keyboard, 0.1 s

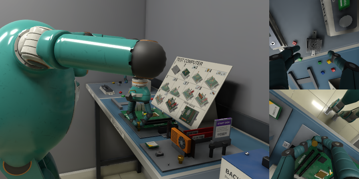R 25 329 836, 0 100 -1, -85 1 53, 7, tips 0 -14 145, 12 9 146, -12 12 147. L 0 284 1455, -1 100 1, 100 1 2, 75, tips 0 47 145, 12 -46 146, -12 -46 147. Base. Camera 1223, 0 23 97, 100 -2 0

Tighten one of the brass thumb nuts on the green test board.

R> e12 x7
